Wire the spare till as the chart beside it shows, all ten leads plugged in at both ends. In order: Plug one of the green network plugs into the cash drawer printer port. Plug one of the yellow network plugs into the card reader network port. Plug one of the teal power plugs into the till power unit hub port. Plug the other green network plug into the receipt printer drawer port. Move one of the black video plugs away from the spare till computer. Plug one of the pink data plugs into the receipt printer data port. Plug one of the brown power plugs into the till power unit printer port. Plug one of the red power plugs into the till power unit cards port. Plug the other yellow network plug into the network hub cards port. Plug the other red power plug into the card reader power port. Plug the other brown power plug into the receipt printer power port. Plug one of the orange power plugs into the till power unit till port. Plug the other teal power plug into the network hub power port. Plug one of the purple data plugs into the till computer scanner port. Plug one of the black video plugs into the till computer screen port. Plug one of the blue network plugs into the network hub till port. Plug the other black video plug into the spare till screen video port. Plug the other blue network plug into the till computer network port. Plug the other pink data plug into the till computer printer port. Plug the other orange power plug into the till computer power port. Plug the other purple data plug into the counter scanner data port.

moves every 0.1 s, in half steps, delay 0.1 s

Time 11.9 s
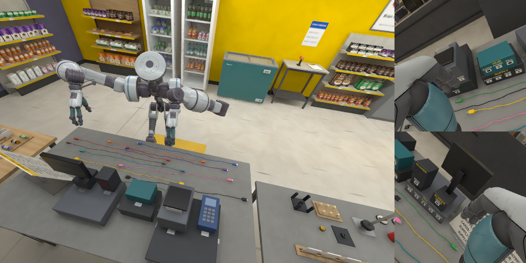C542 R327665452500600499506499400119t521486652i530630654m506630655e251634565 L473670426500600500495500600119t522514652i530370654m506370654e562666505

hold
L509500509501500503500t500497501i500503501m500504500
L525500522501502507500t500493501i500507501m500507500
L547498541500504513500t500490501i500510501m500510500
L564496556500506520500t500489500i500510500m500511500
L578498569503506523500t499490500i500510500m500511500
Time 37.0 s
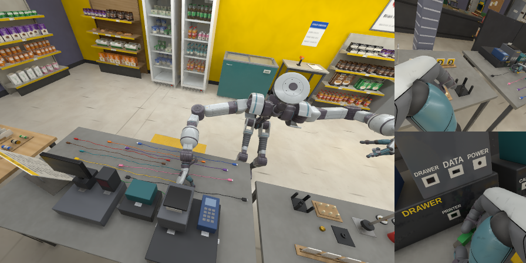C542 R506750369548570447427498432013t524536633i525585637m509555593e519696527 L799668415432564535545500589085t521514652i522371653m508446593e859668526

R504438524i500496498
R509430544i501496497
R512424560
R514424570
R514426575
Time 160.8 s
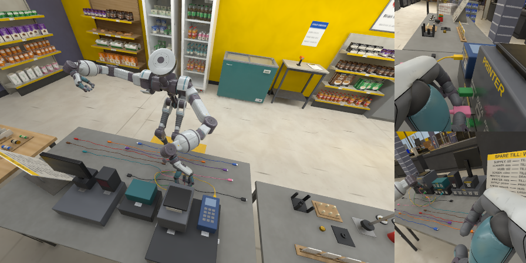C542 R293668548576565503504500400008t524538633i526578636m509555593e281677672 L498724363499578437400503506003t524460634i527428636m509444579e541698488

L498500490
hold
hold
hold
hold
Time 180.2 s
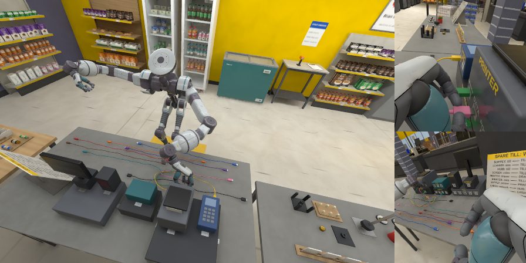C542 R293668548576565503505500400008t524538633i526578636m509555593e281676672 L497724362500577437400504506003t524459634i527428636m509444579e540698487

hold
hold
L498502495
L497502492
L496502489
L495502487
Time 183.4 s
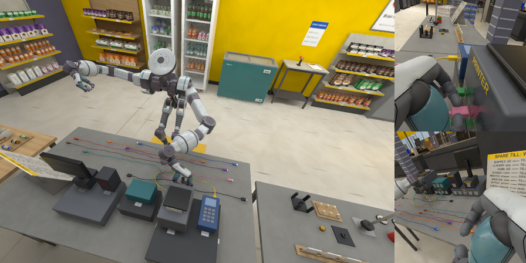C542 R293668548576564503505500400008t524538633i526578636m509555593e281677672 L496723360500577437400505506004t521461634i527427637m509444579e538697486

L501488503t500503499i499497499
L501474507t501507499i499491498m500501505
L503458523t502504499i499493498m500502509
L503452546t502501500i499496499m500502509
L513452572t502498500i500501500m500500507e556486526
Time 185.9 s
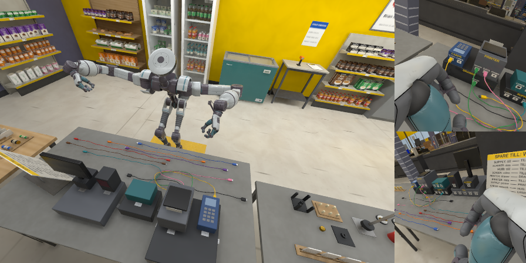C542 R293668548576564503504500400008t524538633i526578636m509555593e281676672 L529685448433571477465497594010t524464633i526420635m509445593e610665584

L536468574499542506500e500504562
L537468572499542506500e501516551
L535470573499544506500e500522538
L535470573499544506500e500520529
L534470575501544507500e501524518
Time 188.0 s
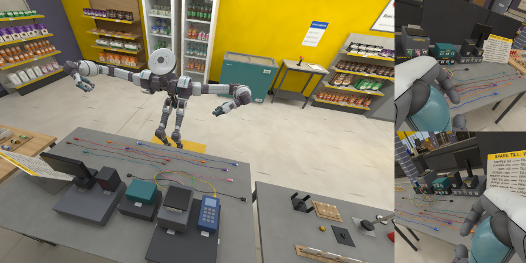C542 R294668548576564503504500400008t524538633i526578636m509555593e282676671 L549667494432565535546501589010t524464633i526420635m509445593e611670603

L502500501 B498514500
B498517500
B498519500
B498522500
B498524500
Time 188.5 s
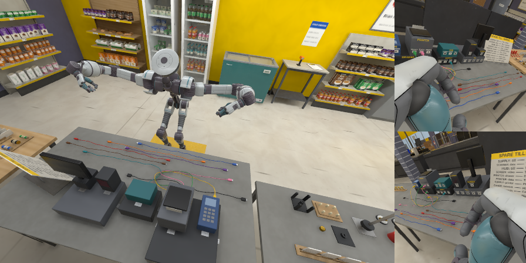C542 R301668548576564503505500400008t524538633i526578636m509555593e289676671 L556667493432565535546501589010t524464633i526420635m509445593e619670602

B498527500
B498529501
B497531501
B497533500
B497535500
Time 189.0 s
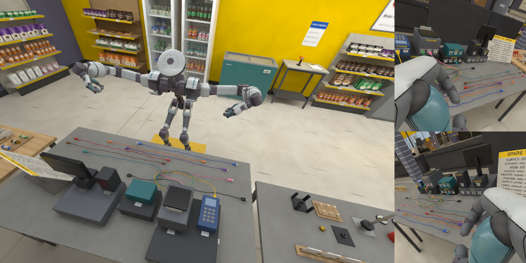C542 R315668545576564504505500400008t524538633i526578636m509555593e303676669 L570667491432565535546500589010t524464633i526420635m509445593e632670601

B497537500
B496538500
B496540500
B496541500
B496541501
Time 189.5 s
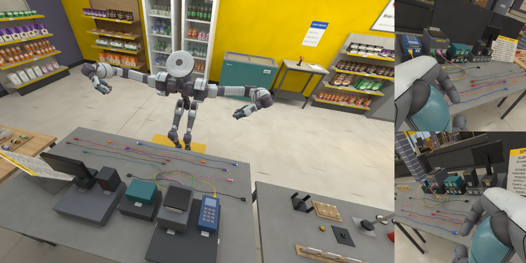C542 R334668543576564504505500400008t524538633i526578636m509555593e321676667 L589667489432565535546500589010t524464633i526420635m509445593e651670599

B496542500
B496542500
B496543500
B496543501
B496543501
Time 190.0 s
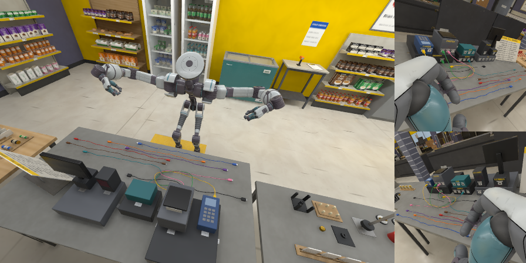C542 R355668541576564504505500400008t524538633i526578636m509555593e343676664 L610667487432565535546500589010t524464633i526420635m509445593e672670596

B497543500
B497542500
B496542500
B496540500
B496539500
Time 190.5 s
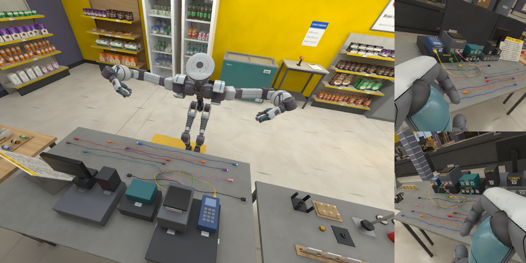C542 R379668537576564504505500400008t524538633i526578636m509555593e368676660 L634667484432565535546500589010t524464633i526420635m509445593e698670593

B497538500
B497537501
B497535500
B497533500
B497532500
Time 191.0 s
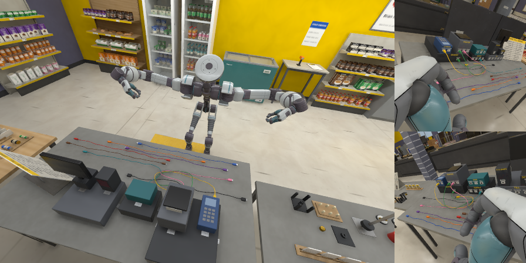C542 R396668535576564504505500400008t524538633i526578636m509555593e383676658 L651667482432565535546500589010t524464633i526420635m509445593e713670592

B497530501
B497527500
B498524500
B498522500
B498520501
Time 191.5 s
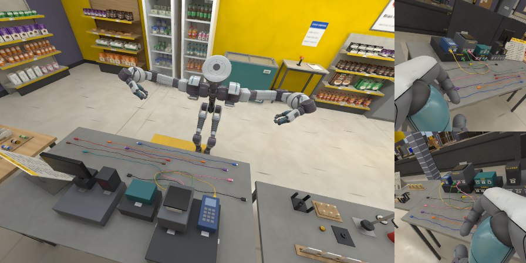C542 R411668534576565504505500400008t524538633i526578636m509555593e398676657 L666667480432565535546501589010t524464633i526420635m509445593e727670590

B498517500
B499514500
B499511500
B499509500
B499506500
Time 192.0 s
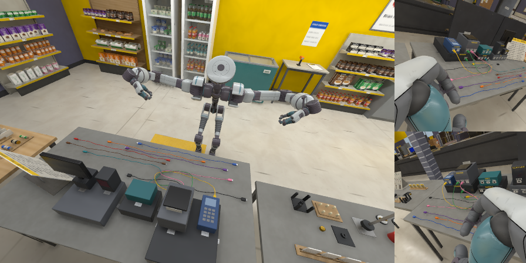C542 R419668532576565504505500400008t524538633i526578636m509555593e406676656 L675667479432565534546501589010t524464633i526420635m509445593e736670589

hold
hold
hold
hold
hold
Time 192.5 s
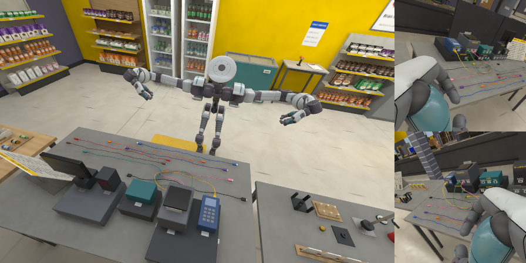C542 R420668532576564504505500400008t524538633i526578636m509555593e407676656 L676667479432565534546501589010t524464633i526420635m509445593e737670589

hold
R509506480499502502500t500497500i500503500
R519514458501506503500t500493500i499507499
R531522433503510503500t500490502i499509500
R538524416502514505500t500489502i499510500
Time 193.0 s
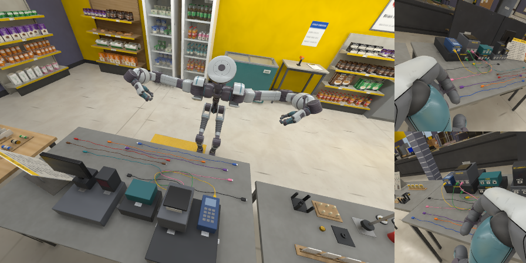C542 R422669529576565503504500400012t524536633i526581635m509555593e406676654 L676667479432565534546501589010t524464633i526420635m509445593e737670589

R544528404499514506500t500493500
R547530398499516506500
R548532396499516506500
R548532395501518507500
R548534395501518507500
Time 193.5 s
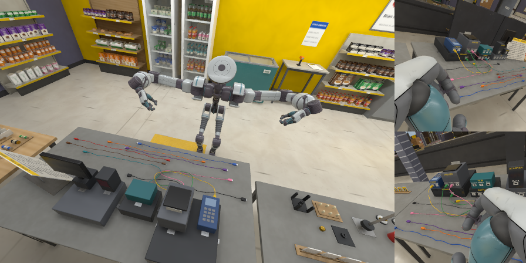C542 R432676504573569495492502400027t524525633i525591635m509555593e401673641 L676667479432565534546500589010t524464633i526420635m509445593e737670589

R548532395499518506500
R548532395499518506500
R550532395499518506500
R548532395501518507500
R548532395500516509500
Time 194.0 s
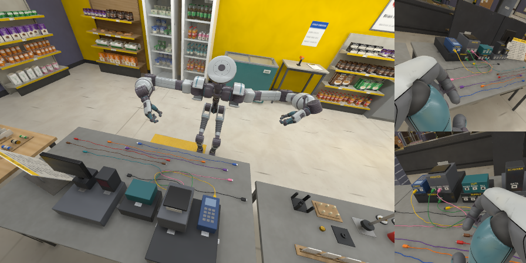C542 R444685477568572487478503402027t524525633i525591635m509555593e396673620 L676667479432565534546500589010t524464633i526420635m509445593e737670589

R548532395498516508500e492504397
R548532395499518506500e498500398
R548528395499518506500e504498392
R548532395500518509500
R549532393500518509500
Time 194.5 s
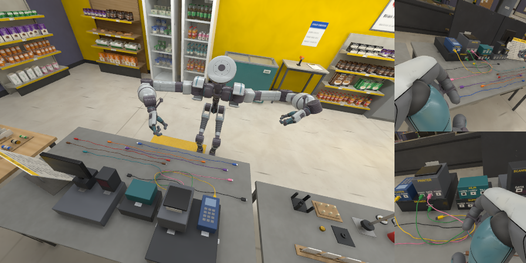C542 R455693451562576479465503406027t524525633i525591635m509555593e395674594 L676667479432565534546500589010t524464633i526420635m509445593e737671589

R549532393501518507500
R548532395499518506500
R548532395498518508500
R547532394498516508500e538502390
R544536395501516507500
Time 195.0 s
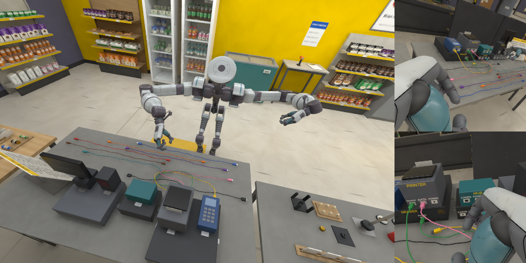C542 R467701424554579472452502412027t524525633i525591635m509555593e400676565 L676667479432565534546500589010t524464633i526420635m509445593e737671589

R533540400499514506500
R520548408500512504500
R504554418e537518433
R496554428499504502500e533518447
R490546445e524514463
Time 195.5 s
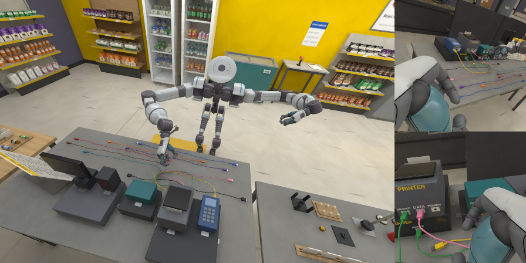C542 R473713397548582469444501417027t524525633i525591635m509555593e412679539 L676667479432565534546500589010t524464633i526420635m509445593e737670589

R490536460
R493520477
hold
hold
hold
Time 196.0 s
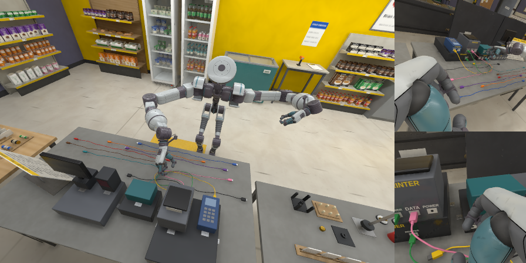C542 R472719390548582468444501417027t524525633i525591635m509555593e414681535 L676667479432565534546500589010t524464633i526420635m509445593e737671589

hold
R502520496
R505538494
R509554491
R508554488
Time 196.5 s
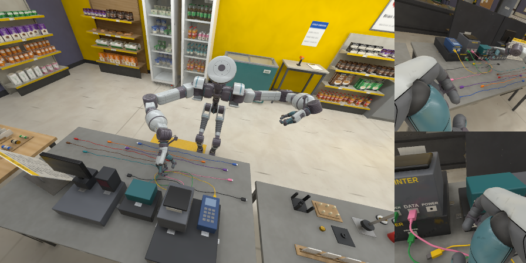C542 R472723390548582468444500417027t524525633i525591635m509555593e415683535 L676667479432565534546501589010t524464633i526420635m509445593e737671589

R508556488e509518489
R508556488
R509556489
R510556492
R518548504
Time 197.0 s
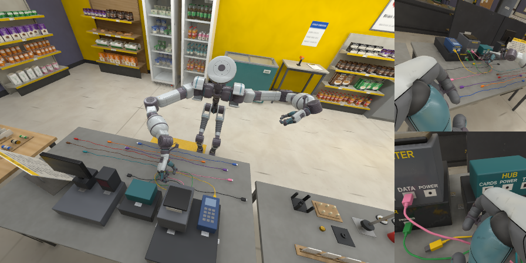C542 R475738387548582468444500417027t524525633i525591635m509555593e418690531 L676667479432565534546501589010t524464633i526420635m509445593e737671589

R523536517
R529522533499498502500
R531512543499496502500e487502518
R536506547500496500500e486498522
R536506545e486500522
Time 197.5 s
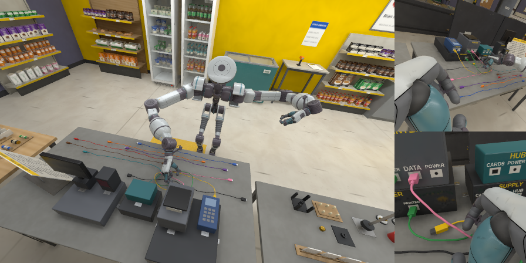C542 R480745392547582468445499417027t524525633i525591635m509555593e417693534 L676667479432565534546501589010t524464633i526420635m509445593e737671589

R536506545501496498500
R536508547
R536506547500496500500
R534506546500496500500
R535506545e491502516
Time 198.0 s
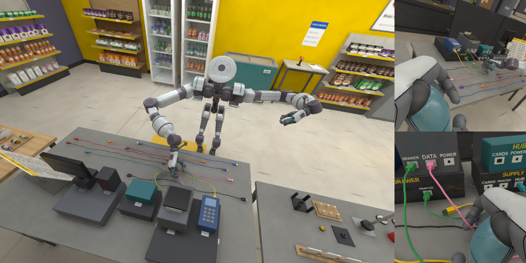C542 R490746403548582469447499415027t524525633i525591635m509555593e414695539 L676667479432565534546501589010t524464633i526420635m509445593e737671589

R535506545501496498500m500499500
R532506541i499499500
R525506536
R514502522502498501500i499498499
Ri500498499
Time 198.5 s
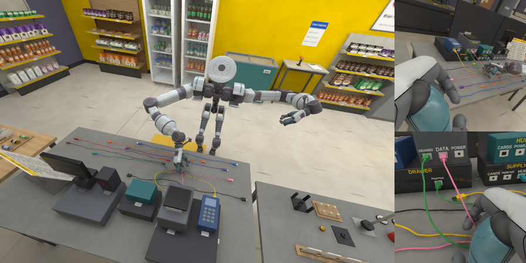C542 R498748414549582470449499414028t524525633i524592636m509554593e412696542 L676667479432565534546501589010t524464633i526420635m509445593e737671589

R501502503
hold
Ri500497499
hold
Rt499497502i499500502m499500500
Rt497494509i497503509
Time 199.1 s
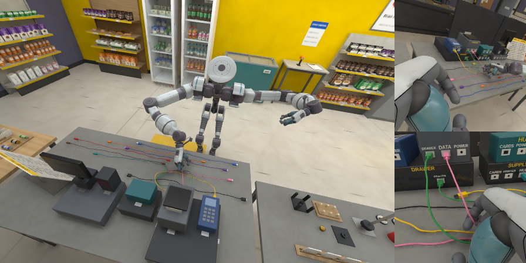C542 R499748415549582472450500413027t524525633i524592635m509554593e412696542 L676667479432565534546501589010t524464633i526420635m509445593e737671589

Rt496491514i496507515m500501500
Rt498492514i497509517
Rt501493510i498508512
Ri500501506
Ri501497502
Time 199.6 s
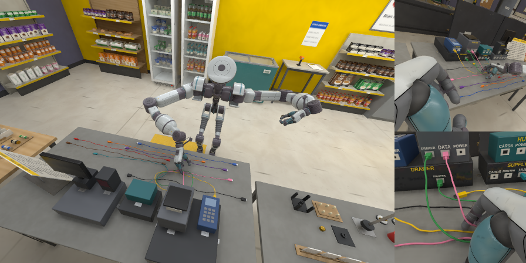C542 R499748415549582471450500414048t522513651i520607656m508555593e412696542 L676667479432565534546501589010t524464633i526420635m509445593e737671589

Rt501499501
Rt501497501i501497500
Rt498498500i500498499
Rt498499500
Ri500500499
Ri500500498
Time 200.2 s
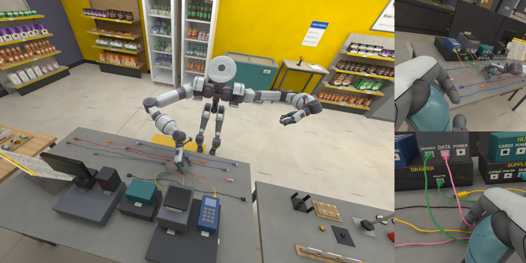C542 R499748415549582471450500414048t522510653i521603656m508555593e412696542 L676667479432565534546501589010t524464633i526420635m509445593e737671589

Ri500501498
hold
Ri500502500
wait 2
R496498498
R493494492
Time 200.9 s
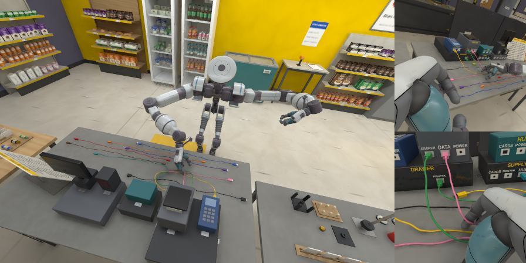C542 R499748415549582471450500414049t521510653i522606654m508555593e412696542 L676667479432565534546501589010t524464633i526420635m509445593e737671589

R486490487
R483488484498498499500
R481486485
R483480485499496497500e497484501
R483472488499496497500e494476504
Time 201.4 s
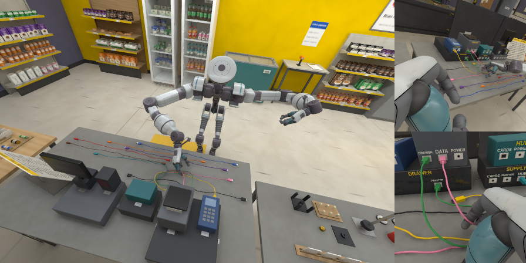C542 R495746412550582471450500413049t521510653i522605655m508555593e412695542 L676667479432565534546501589010t524464633i526420635m509445593e737671589

R487464490498496495500
R490458493496496494500
R492456494496496494500
R491456496496496494500
R491460496498496495500
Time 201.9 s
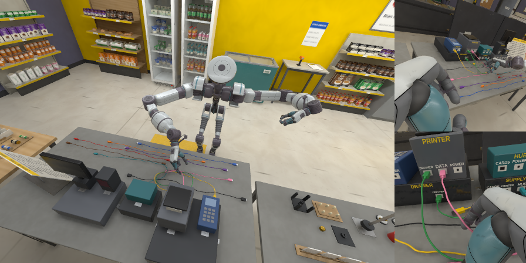C542 R492736410554579471454500411049t521510653i522605655m508555593e410690544 L676667479432565534546501589010t524464633i526420635m509445593e737670589

R492468494498496495500
R497482497
hold
R500500500
hold
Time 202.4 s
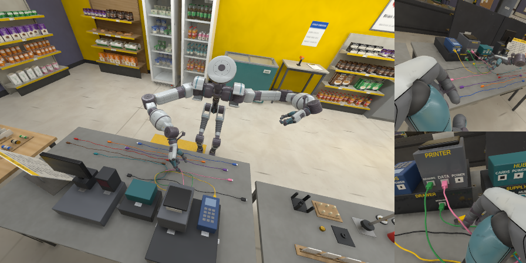C542 R491730409557577472456500410049t521510653i522605655m508555593e409688545 L676667479432565534546501589010t524464633i526420635m509445593e737670589

hold
R489498499500502500500
R474496499501506503500e494488508
R463492499501508503500
R461490499501508503500
R461484499501512503500
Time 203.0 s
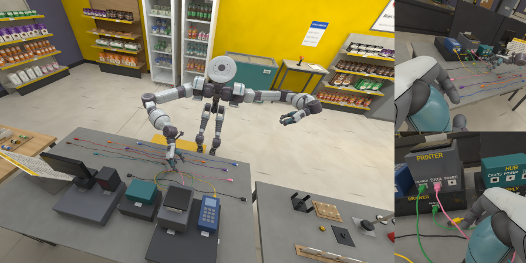C542 R486729409555578470452500412049t521510653i522605655m508555593e408687546 L676667479432565534546501589010t524464633i526420635m509445593e737670589

R463474499502518501500
R472466498500524500500
R478462499498526499500
R485466500496522498500
R490472498497518497500e502492496
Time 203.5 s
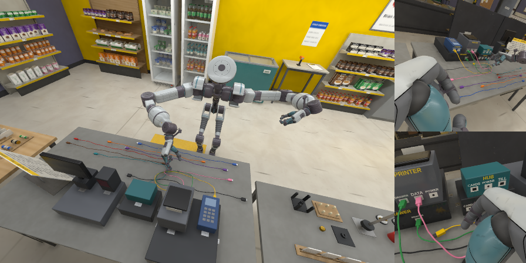C542 R478721408550577460438500422049t521510653i522605655m508555593e407685549 L676667479432565534546501589010t524464633i526420635m509445593e737670589

R495484497e503492495
R500494500500504500500e503494495
hold
hold
R500498500
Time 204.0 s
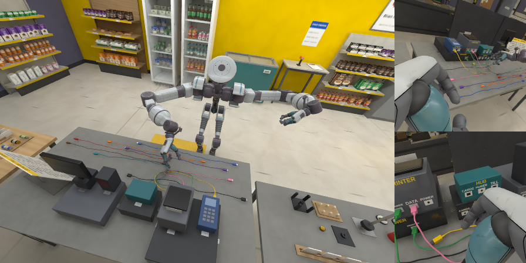C542 R477718408548576457433500426049t521510653i522605655m508555593e407684548 L676667479432565534546501589010t524464633i526420635m509445593e737670589

R501498498500502500500t500502499i500497498
R506498492500510500500t501506493i501494492
R514496484500518500500t502511485i501492487
R523494478500526500500t502510482i502491483
R529492471499532502500t501508487i502491489
R533490467499538502500t501507494i502491494e544498428
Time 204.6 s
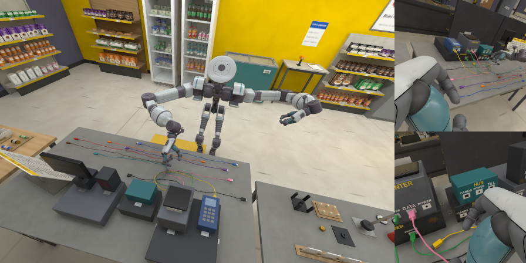C542 R479717405543576452425500434032t523522639i523595641m508555593e410685543 L676667479432565534546501589010t524464633i526420635m509445593e737670589

R534488465497540501500t500509498i501491499e550496424
R532488464497542501500t500509500i501490500e559496419
R532488464499542502500t500506500i501495500e567498416
R535488463500542500500t500505500i500496500e571496418
R535488461499542502500t501498499i501497499e577496419
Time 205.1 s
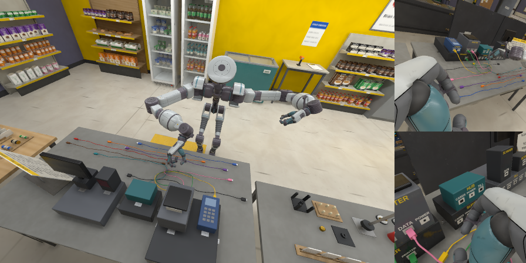C542 R486715396525575439407500462014t524534633i526581635m508555593e423685525 L676667479432565534546500589010t524464633i526420635m509445593e737670589

R535490461499542502500t500495500i500499500e583496419
R535490461499542502500t500499500i500499500e589494422
R534490460499542502500t500503500e593494426
R533490458499542502500t500505500e601492428
R530498450499540502500t500502499i500497499
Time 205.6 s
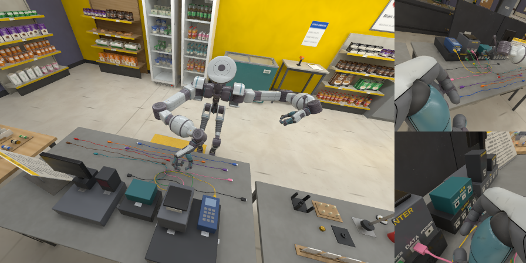C542 R493712386502575434400500497013t524534633i526579635m508555593e443684505 L676667479432565534546500589010t524464633i526420635m509445593e737671589

R525510445497536501500t501510497i502490496m500499497
R517526444499528502500t500501500i500501500m500499500
R507536446499518502500t500500501m500500501
R499536455500510500500e552508478
R495528469
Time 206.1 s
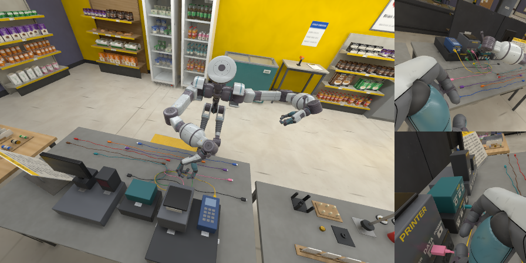C542 R498716373484575435403500523006t524539632i527577634m508554592e466685492 L676667479432565535546500589010t524464633i526420635m509445593e737670589

R494514484
hold
hold
hold
R498514495t500501500
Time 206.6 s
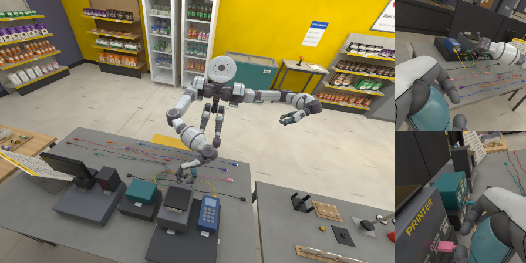C542 R497719369484575435403500525008t524538633i526579635m508555593e470686490 L676667479432565534546501589010t524464633i526420635m509445593e737670589

R496526489
R496532489t500506498i500495498m500500498
R497526492t500501500i500499500m500499500
R498522495t500501500i500499500m500499500
R498516495t501508497i501492497m500500498
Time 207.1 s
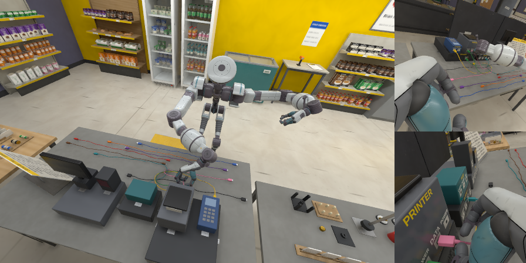C542 R496725367484575436403500525004t524541632i526577634m508554592e472689490 L676667479432565534546500589010t524464633i526420635m509445593e737670589

R499510497t500499501i500500501m500501500
Rt500502500i500498500
Rt499496502i499503502m500500502
Rt499497501
Rt499496501
Rt499497501
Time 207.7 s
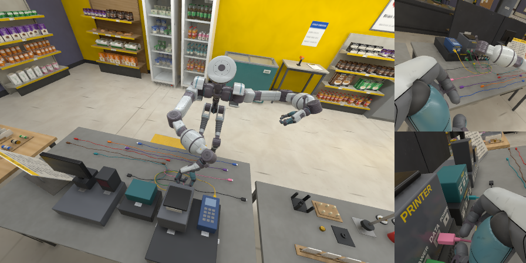C542 R496727366484575435403500525003t524541633i527575635m508554593e472690490 L676667479432565534546501589010t524464633i526420635m509445593e737670589

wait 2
R501502498t499501500i500499500
R499502497
R499502497499500502500
R498502499
hold
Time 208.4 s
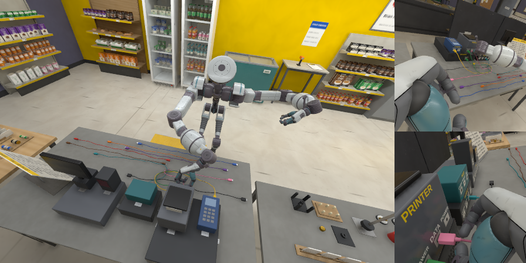C542 R496727366484574435403500525003t524541633i527575635m508554593e472690490 L676667479432565534546501589010t524464633i526420635m509445593e737670589

hold
Rt500502500i500498500
Rt500505500i500495500
hold
Rt500505500i501495500
Rt500504500i501495500
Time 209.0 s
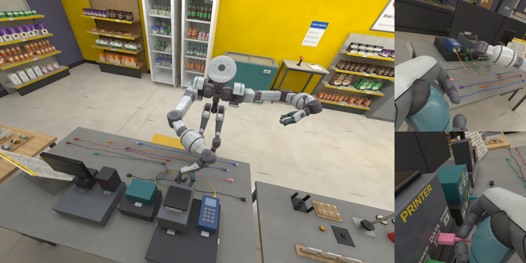C542 R495727366483574435403500525000t524545633i527571635m508554593e472690490 L676667479432565534546501589010t524464633i526420635m509445593e737670589

Rt500504500i500498500
Rt500504500i500501500
Rt501506497i501494497m500500499
R501500498t501508495i502490495m500500496
R503498497t501505497i501492497
